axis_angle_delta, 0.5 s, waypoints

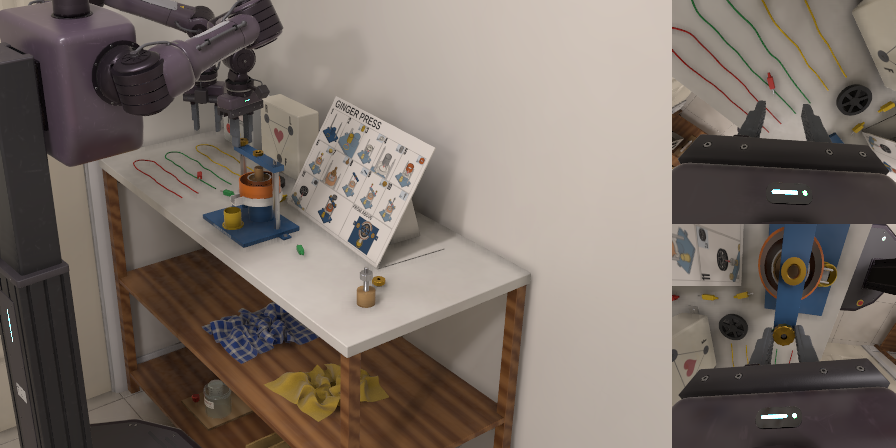R 494 71 194, 0 0 -100, -99 -14 0, 29. L 547 310 151, 0 0 -100, 64 -77 0, 48. Base. Camera -760 -1754 1040, 58 68 -44, 76 -65 0

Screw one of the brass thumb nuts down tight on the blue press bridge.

right position: 0.0 -0.1 -0.1; rotation: 0.00 0.00 -1.00 53.6; gripper: 0.0
left position: 0.0 0.0 0.0
base: 0.0 0.0 0.0
